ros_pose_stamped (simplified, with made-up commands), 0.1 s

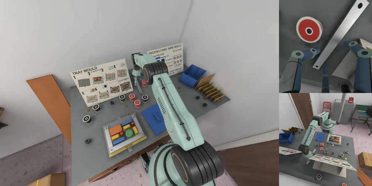R 662 -87 858, -1 0 -100, 12 99 0, 82, tips 0 -25 146, 53 30 147, -53 31 147. Base. Head -25 52. Camera 41 178 1521, 56 -26 -79, -42 -91 0
pose: {position: {x: 0.6619, y: -0.0872, z: 0.8584}, orientation: {x: -0.058, y: -0.998, z: 0.002, w: 0.003}}
gripper: {position: 0.0818}
thumb: {thumb_x: 0.0000, thumb_y: -0.0247, thumb_z: 0.1464}
index: {index_x: 0.0529, index_y: 0.0304, index_z: 0.1467}
middle: {middle_x: -0.0527, middle_y: 0.0308, middle_z: 0.1470}
base: {forward: 0.0000, left: 0.0000, turn_left: 0.000}
head: {pan: -0.435, tilt: 0.907}

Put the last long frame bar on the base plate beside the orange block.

pose: {position: {x: 0.6619, y: -0.0872, z: 0.8444}, orientation: {x: -0.058, y: -0.998, z: 0.002, w: 0.002}}
gripper: {position: 0.0821}
thumb: {thumb_x: 0.0000, thumb_y: -0.0245, thumb_z: 0.1463}
index: {index_x: 0.0531, index_y: 0.0301, index_z: 0.1471}
middle: {middle_x: -0.0523, middle_y: 0.0303, middle_z: 0.1469}
head: {pan: -0.436, tilt: 0.905}
